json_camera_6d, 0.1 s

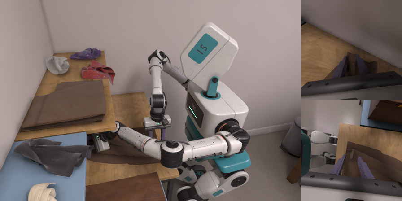R 30 232 1009, -1 89 46, -97 11 -22, 50. L -368 247 997, -83 44 33, -37 -89 26, 36. Base. Camera 1575, 3 -83 -55
{"right": {"position": [0.030, 0.232, 1.009], "rotation": [0.242, 0.452, -0.858, -0.970, 0.106, -0.218], "gripper": 0.050}, "left": {"position": [-0.368, 0.247, 0.997], "rotation": [-0.412, -0.097, -0.906, -0.367, -0.892, 0.263], "gripper": 0.036}, "base": [0.000, 0.000, 0.000]}

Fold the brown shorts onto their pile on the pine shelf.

{"right": {"position": [0.029, 0.205, 0.995], "rotation": [0.240, 0.453, -0.858, -0.971, 0.105, -0.216], "gripper": 0.050}, "left": {"position": [-0.360, 0.243, 0.982], "rotation": [-0.423, -0.172, -0.890, -0.320, -0.890, 0.324], "gripper": 0.040}, "base": [0.000, 0.000, 0.001]}
